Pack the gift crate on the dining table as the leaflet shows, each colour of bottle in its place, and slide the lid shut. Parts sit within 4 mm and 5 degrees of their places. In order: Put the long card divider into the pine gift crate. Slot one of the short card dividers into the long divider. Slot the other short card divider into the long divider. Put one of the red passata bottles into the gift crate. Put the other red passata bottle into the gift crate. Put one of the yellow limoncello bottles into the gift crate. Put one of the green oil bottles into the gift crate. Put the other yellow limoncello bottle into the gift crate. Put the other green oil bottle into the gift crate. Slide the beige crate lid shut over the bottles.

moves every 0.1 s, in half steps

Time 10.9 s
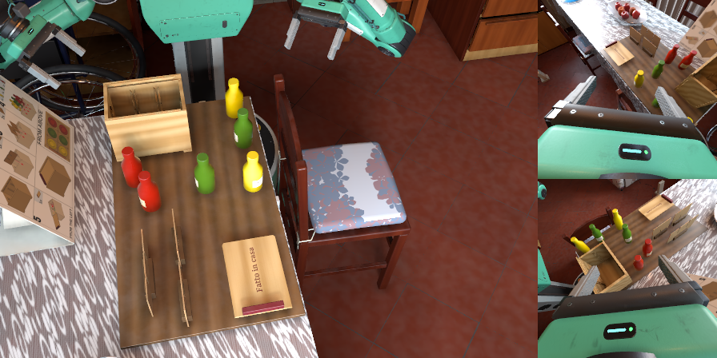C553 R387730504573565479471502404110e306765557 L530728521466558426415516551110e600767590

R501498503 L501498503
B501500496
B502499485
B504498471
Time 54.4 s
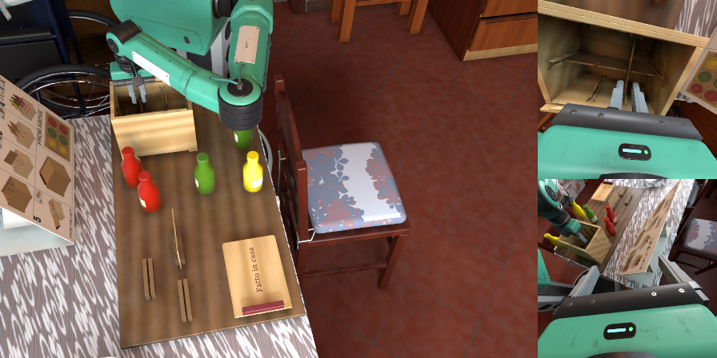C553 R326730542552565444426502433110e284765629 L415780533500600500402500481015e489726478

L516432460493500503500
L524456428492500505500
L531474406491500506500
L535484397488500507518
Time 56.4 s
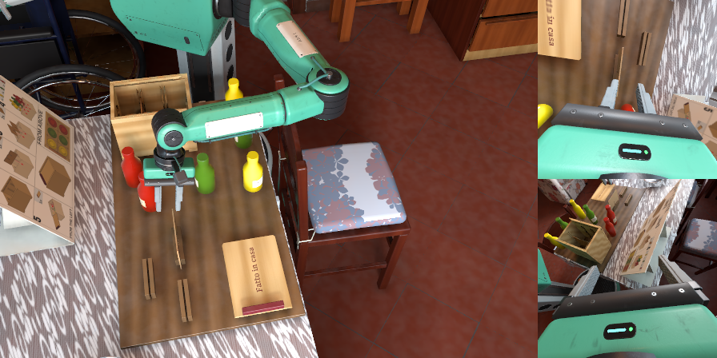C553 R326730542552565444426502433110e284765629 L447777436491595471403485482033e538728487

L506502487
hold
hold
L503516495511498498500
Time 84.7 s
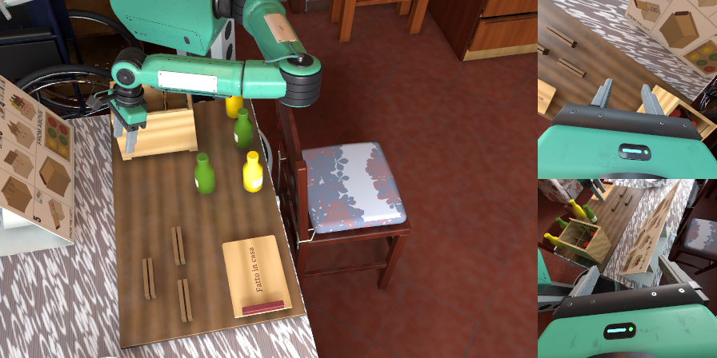C553 R326730542552565444426502433110e284765629 L417763474479596481439503579054e521713482

L515488420497464505500
L516488423496464507500
L516488423496466507500
L514490433495470504500
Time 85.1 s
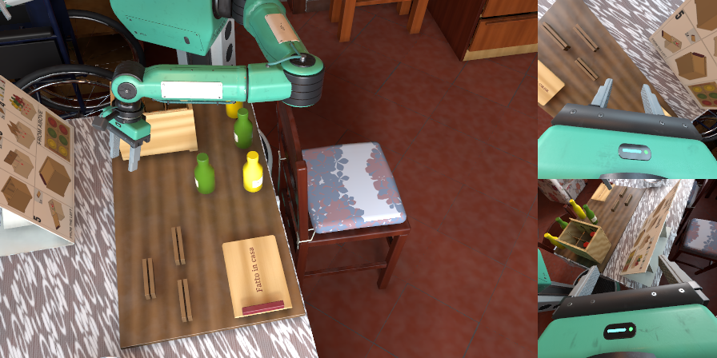C553 R326730542552565444426502433110e284765629 L420761457481595474421501561054e522714483

L511492450496476502500
L507494471498486503500
L505496489
hold
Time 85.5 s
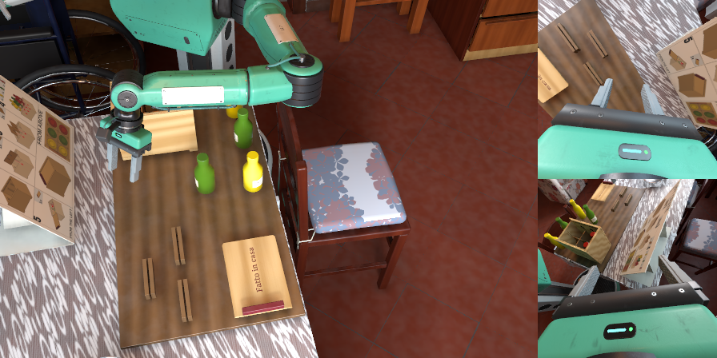C553 R326730542552565444426502433110e284765629 L421760449483594471414500551054e522714483

L503498502
hold
B497501503
B487505513
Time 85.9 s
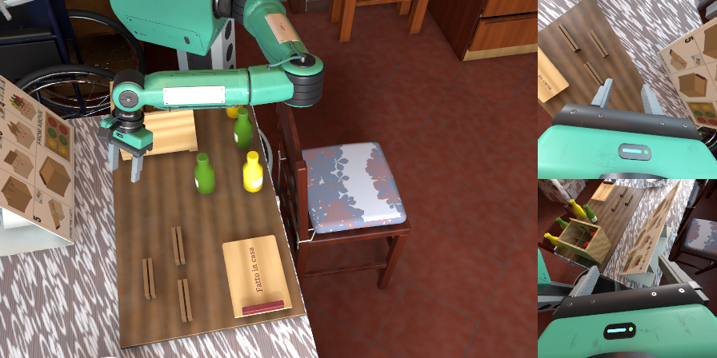C553 R327730541552565445426502433110e284765629 L422760449483594470414501551054e523714483

B473509528
B460513541
B450516551
B443518558
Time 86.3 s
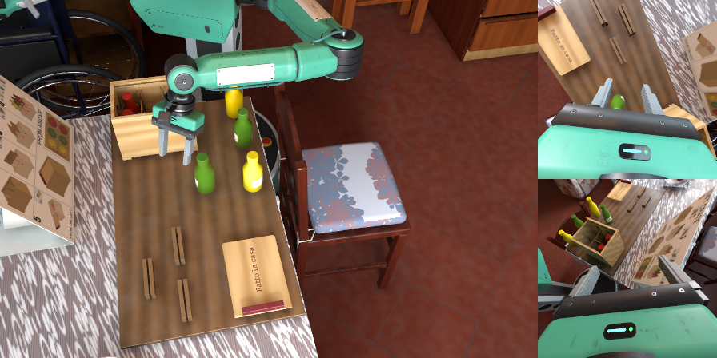C553 R349729543559565452435502424110e293765624 L455759464487594468408501540054e547714506

B441518560
B444517558
B451515551
B461512541
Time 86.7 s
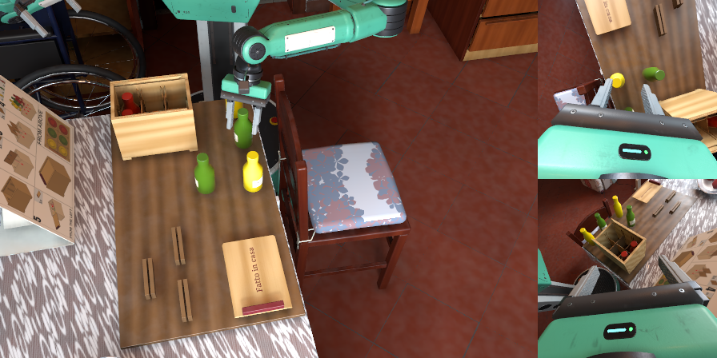C553 R375729548566565462448502414110e307765619 L493759487492594467403500525054e577714544

B473509528
B487505514
hold
hold
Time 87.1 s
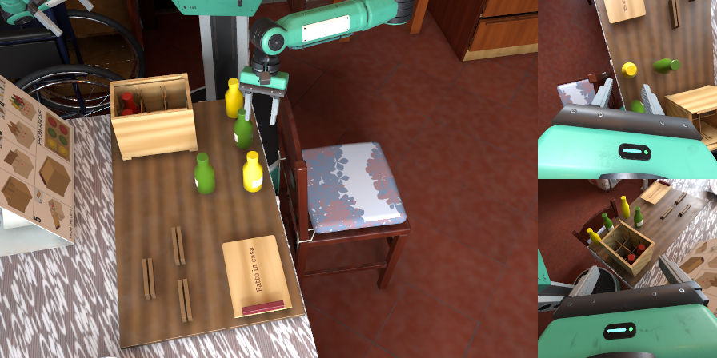C553 R380730549567565464451502413110e312765618 L500760492493594467402500521054e585714557

hold
hold
hold
hold
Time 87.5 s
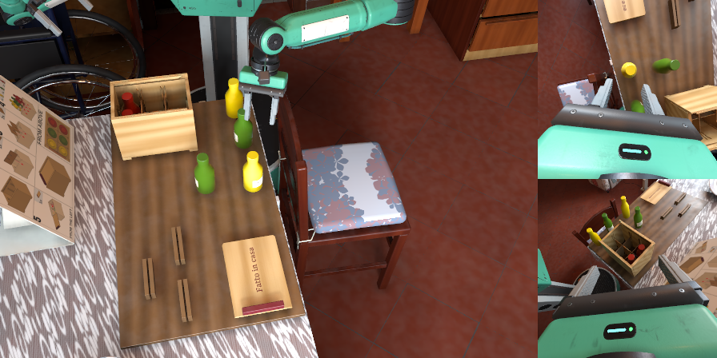C553 R380729550567565464451502413110e312765618 L500759493493594466402501521054e585714557

hold
hold
hold
hold
L497516501
